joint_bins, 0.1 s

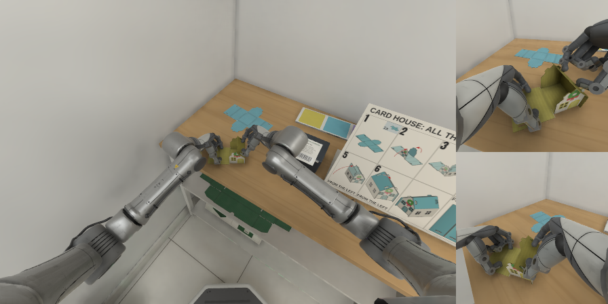R joints 23 27 -39 105 21 -55 69, 640 -67 861, 5 58 -82, 100 -7 1, 17, tips 16 27 122, 18 73 123, 7 47 80, -11 44 71. L joints 23 16 -35 93 25 -54 49, 647 13 806, -6 -54 -84, -100 9 1, 26, tips 15 -22 122, 17 -81 123, 7 -47 80, -11 -43 71. Torso joints 775. Base. Head -1 51. Camera 128 -3 1468, 62 -1 -78, -2 -100 0

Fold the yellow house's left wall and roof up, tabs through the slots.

126 131 129 128 133 136 129 42 128 128 128 128 128 128 128 128 128 128 128 128 128 128 128 128 128 128 128 76 128 128 128 128 128 128 128 128 128 128 128 128 128 128 128 128 128 128
